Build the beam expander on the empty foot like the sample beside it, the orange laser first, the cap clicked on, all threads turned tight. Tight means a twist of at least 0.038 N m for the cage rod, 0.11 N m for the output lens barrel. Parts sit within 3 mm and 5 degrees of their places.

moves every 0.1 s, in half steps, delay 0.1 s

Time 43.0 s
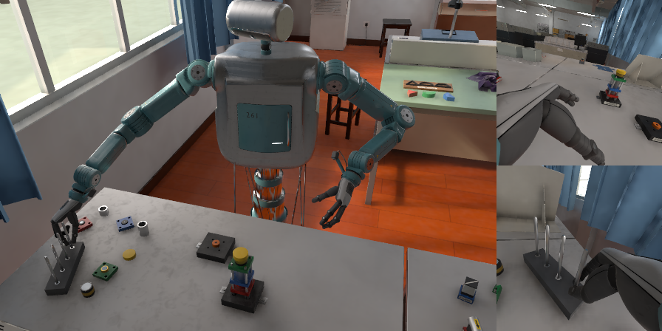C533 R340727489518588456410496456000t516537625i516557626m506544574e387665582 L549708495422562492489500599096t515512623i521394624m504394625e631670578

Rt501509497i501492496m500500497
Rt501512496i502490496
Rt501511496m500500497
R500496500i502490497m500500497
R500492500m500500497
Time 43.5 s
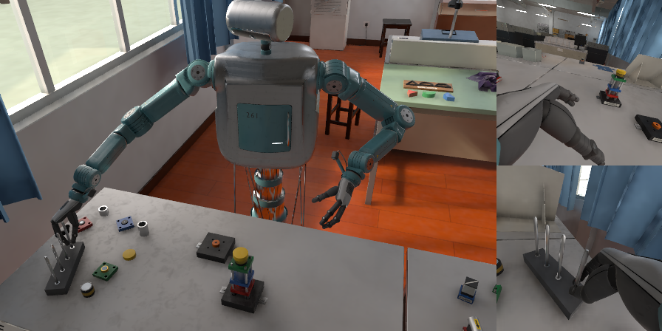C533 R340727489518588456410497456000t515538624i516556625m506544571e387665582 L549708495422562492489500599096t515512623i521394624m504394625e631670578

R500488500t502509497m500500497
R500488500i501489496m500500497
R500490498
Rm500500497
R500498500
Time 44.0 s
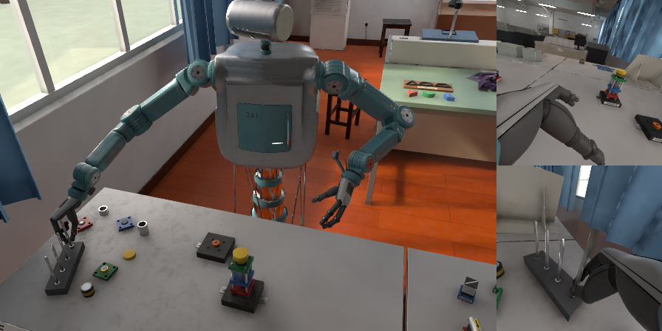C533 R340725489518588456410497456000t515538624i516556626m506544567e387664583 L549708495422562492489500599096t515512623i521394624m504394625e631670578

hold
Rm500501498
hold
hold
R500504500
R500508500
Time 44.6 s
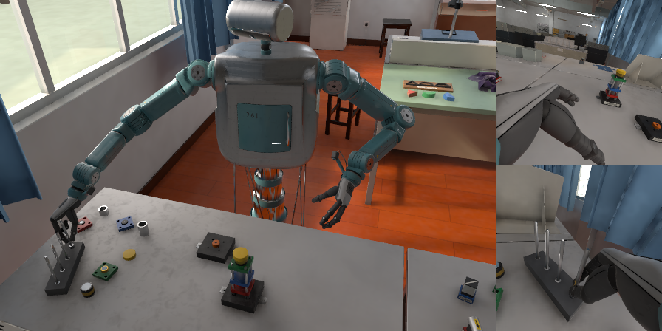C533 R340725489518588456410496456000t515538624i516556626m506545564e387664583 L549708495422562492489500599096t515512623i521394624m504394625e631670578

R500510500
R500510500t501507498i501492497m500500499
Rt500502499i500497499m500500499
R500502500t500499500i500501500m500500501
Rt500499500i500502500m500500501
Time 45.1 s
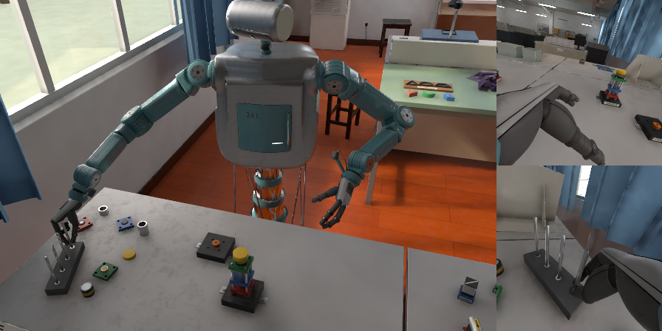C533 R340727489518588456410497456000t515537624i516556626m506545563e387665582 L549708495422562492489500599096t515512623i521394624m504394625e631670578

Rt501499500i500502500
Rt501498500i500502500
Rt500496500i499504500
Rt500497500i499503500
Ri500503500m500500502
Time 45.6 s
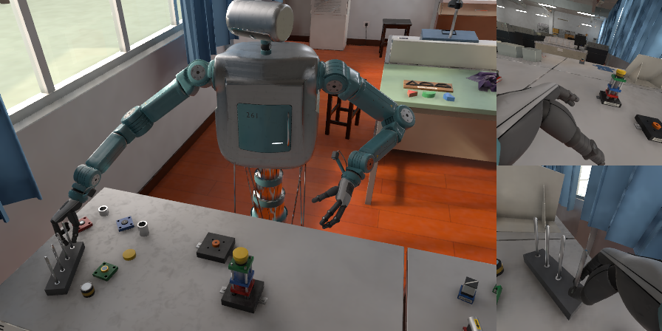C533 R340727489518588456410496456004t515534624i516560626m506545564e387665582 L549708495422562492489500599096t515512623i521394624m504394625e631670578

Rt500499500i500502500m500499507
Rt500499500m500499505
hold
Rm500500502
hold
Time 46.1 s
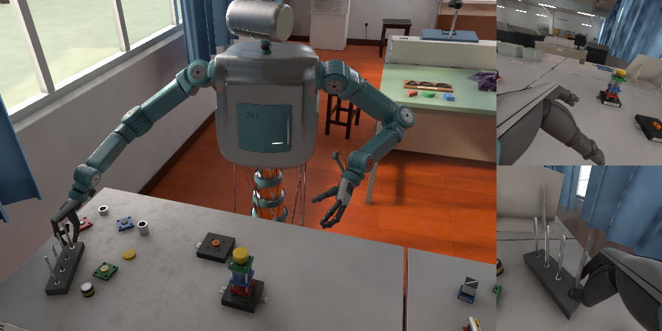C533 R340727489518588456410496456006t515532624i516562626m507544569e387665582 L549708495422562492489500599096t515512623i521394624m504394625e631670578

Rm500500502
Rm500500502
R500502500502500500500t500501501i500497500m500500503
Rt500503501i500494500
R500500500t500504500
Rt500506500i501494500
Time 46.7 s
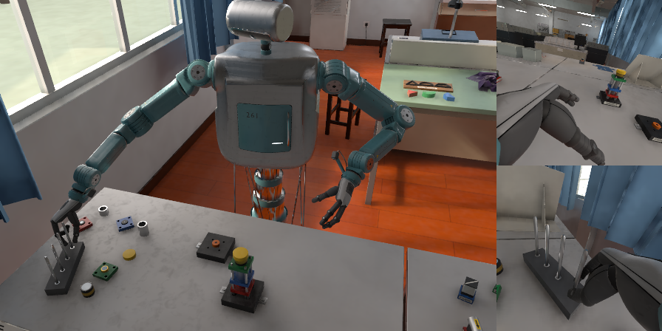C533 R340727489518589457410497456004t515533625i516560626m507544573e387665582 L549708495422562492489500599096t515512623i521394624m504394625e631670578

Rt500506500i501494500
Rt500503500
Rt500503498i501495498
Rt501508497i502491496m500500497
Rt501512496i502489495
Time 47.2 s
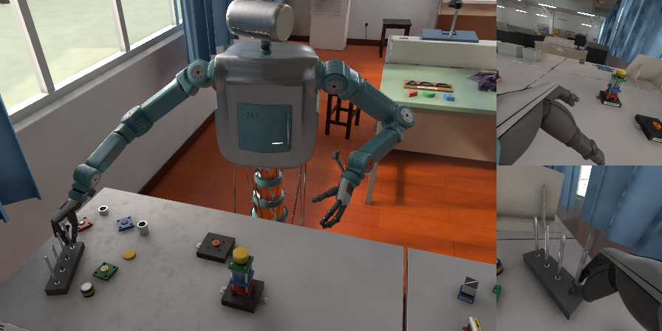C533 R340727489518589457410497456000t515536625i516555626m507544574e387665582 L549708495422562492489500599096t515512623i521394624m504394625e631670578

R500496500t501512496m500500497
R500490500t501512496i501489496m500500497
R500486500m500500497
R500488500m500500497
R500492500
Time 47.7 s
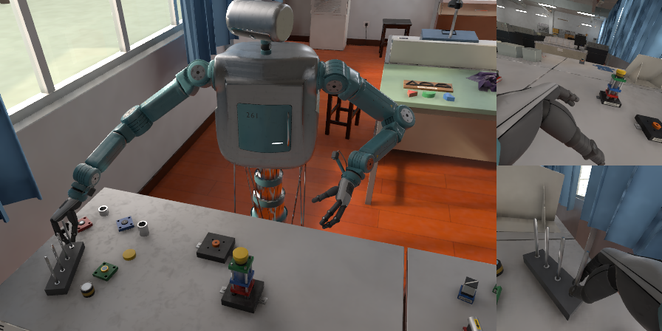C533 R340725489518589457410497456000t515538624i516555626m507544569e387664583 L549708495422562492489500599096t515512623i521394624m504394625e631670578

Rm500500497
hold
hold
R500492500t502511497m500500497
R500484500
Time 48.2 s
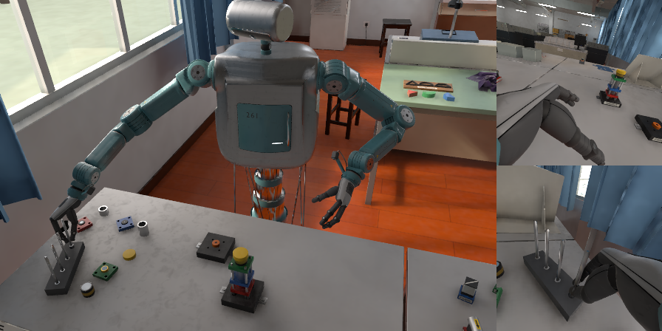C533 R340725489518589457410497456000t515538624i516555626m507544566e386664583 L549708495422562492489500599096t515512623i521394624m504394625e631670578

R500474500
R502470500
R506468501
R512468501500498500500
R521468499500496500500
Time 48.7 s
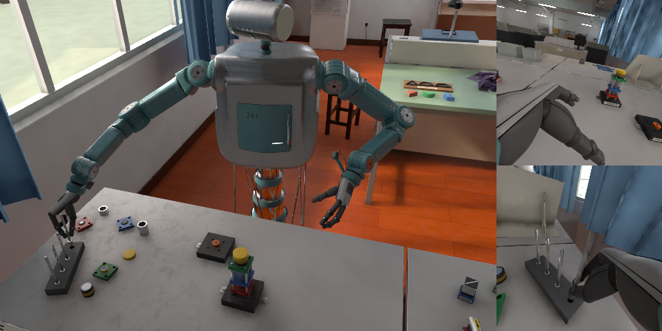C533 R341718489518589457410497456000t515537625i516555626m507544563e384661586 L549708495422562492489500599096t515512623i521394624m504394625e631670578

R531470497500494500500e488480518
R544476497500492500500
R554482498498490498500
R571488495498486498500
R583490494500484500500
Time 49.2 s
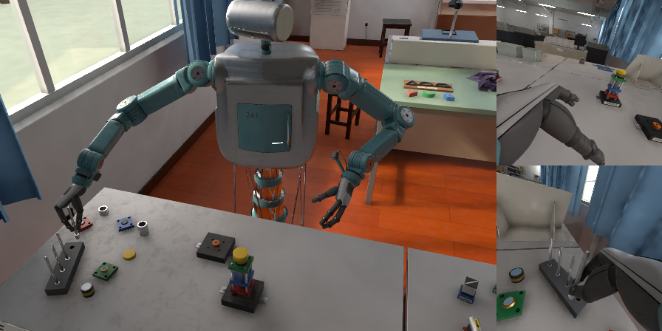C533 R352711488521588458414497450000t515537625i516555626m507544563e381657591 L549708495422562492489500599096t515512623i521394624m504394625e631670578

R592494494500482500500
R595496495500482500500
R598496493500482498500
R598498493500482498500
R596500493500482500500
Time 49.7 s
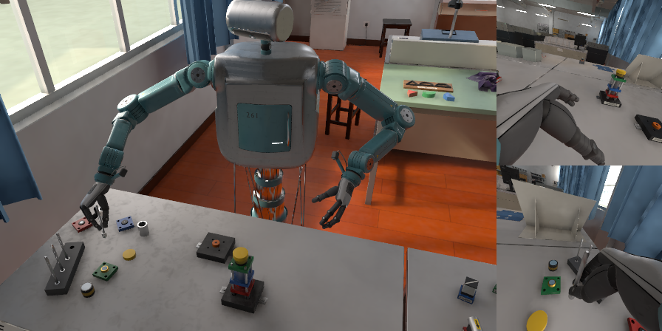C533 R377710487527588462423496437000t515537625i516555626m507544563e382659594 L549708495422562492489500599096t515512623i521394624m504394625e631670578

R595500495500482500500e508514493
R597500495500482498500e508514490
R598500493500482498500
R598502493500482500500t503511496m500501499
R596502493500482500500
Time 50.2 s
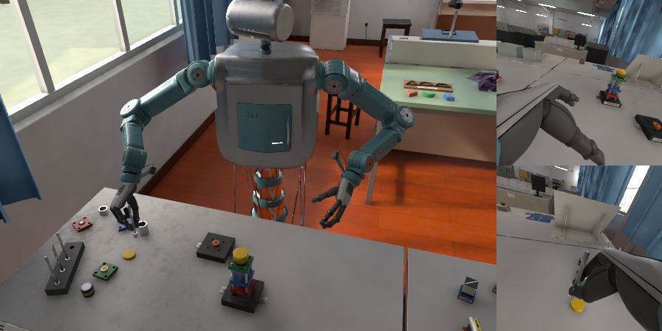C533 R403710486533588467434497425000t515537625i516555626m507544563e386665591 L549708495422562492489500599096t515512623i521394624m504394625e631670578

R596502493500482498500
R596502493500482498500
R596504493498482500500
R594506494498482500500
R592508494500482500500e527524469
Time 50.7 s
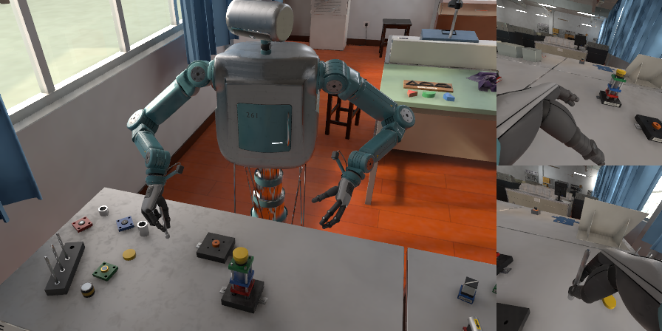C533 R429711484538588472447496415000t516537624i516555626m507545562e393674584 L549708495422562492489500599096t515512623i521394624m504394625e631670578

R592508494500482500500
R592510494500484500500
R590512493500484498500
R581512494500484500500
R573512496500486500500
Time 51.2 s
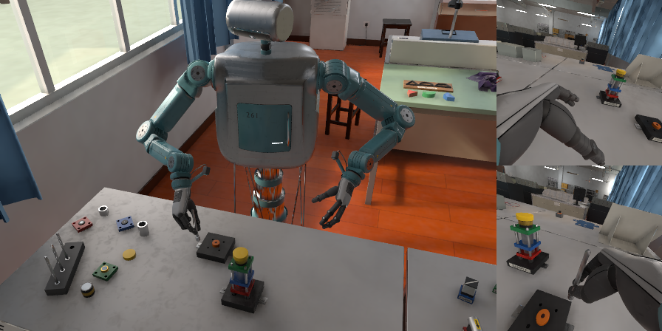C533 R453714483542588479460497408000t516537624i516555626m507545562e402681576 L549708495422562492489500599096t515512623i521394624m504394625e631670578

R556514496500490500500
R542516497500492498500
R527518498
R515522499500498500500
R508522502
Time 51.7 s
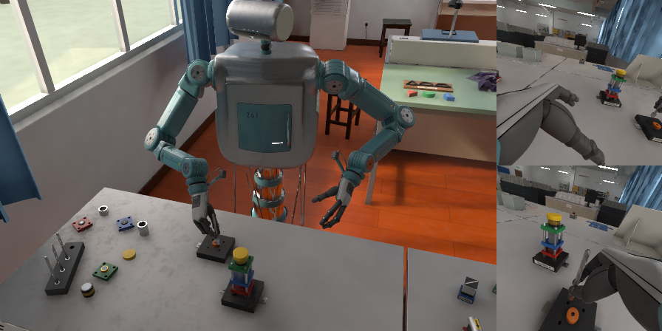C533 R465718482544588482467497406000t516537624i516555626m507545562e409684573 L549708495422562492489500599096t515512623i521394624m504394625e631670578

R502516500
R500510500
hold
hold
hold
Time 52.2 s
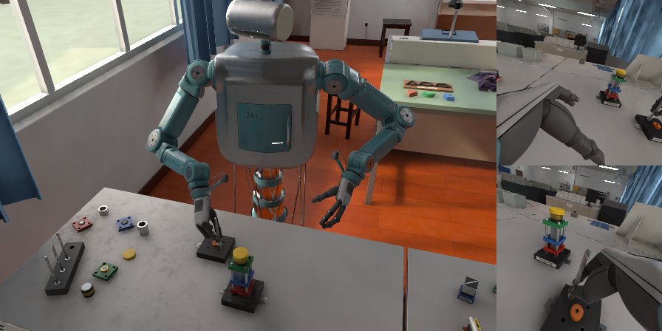C533 R466721482544588482468497405000t516537624i516555626m507545562e409685574 L549708495422562492489500599096t515512623i521394624m504394625e631670578

hold
R498500500t500511496
Re495494497
hold
hold
hold
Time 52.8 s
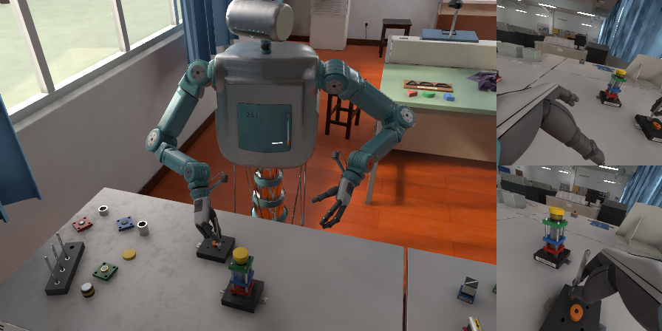C533 R465721482544588482468497405000t515537624i516555626m507545562e409684573 L549708495422562492489500599096t515512623i521394624m504394625e631670578

R500502500
hold
R498504502
R498504502
hold
R500502500
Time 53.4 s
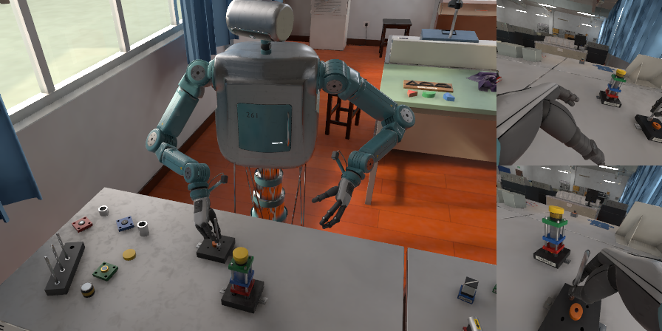C533 R465722482544588482468497405000t515537624i516555626m507545562e409684574 L549708495422562492489500599096t515512623i521394624m504394625e631670578

R500504500
R500506500
R500506500
R500504500
R500504500
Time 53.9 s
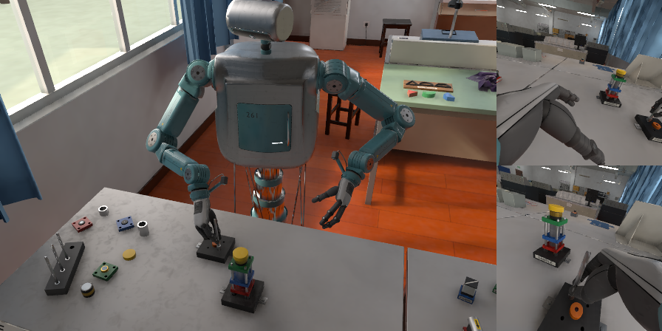C533 R465723482544588482468497405000t515538624i516555626m507545562e409685574 L549708495422562492489500599096t515512623i521394624m504394625e631670578

hold
hold
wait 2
R500502502500504500500
R500502502500510500500
R499502504500516500500
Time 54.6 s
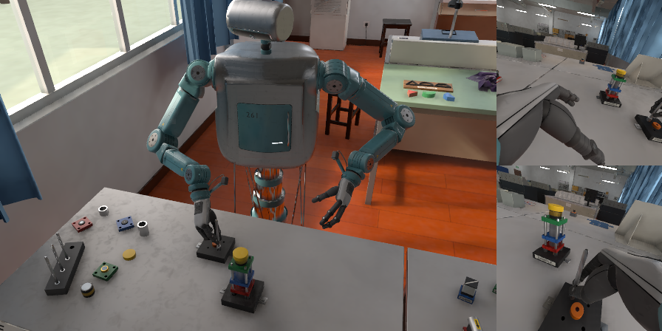C533 R465723482543588480465497407000t516538624i516555626m507545562e410686574 L549708495422562492489500599096t515512623i521394624m504394625e631670578

R499502504500522500500
R501504504500530500500
R501502504502536500500
R501502504502538500500
R501502504500538502500
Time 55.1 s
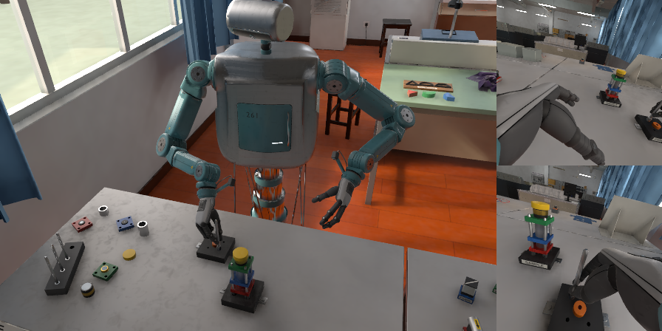C533 R465723482537588470441497419000t516538624i516555626m507545562e419692576 L549708495422562492489500599096t515512623i521394624m504394625e631670578

R501502506500538502500e547520500
R503502507500538500500
R503502505500538500500
R503502505500538500500
R503502505502538500500
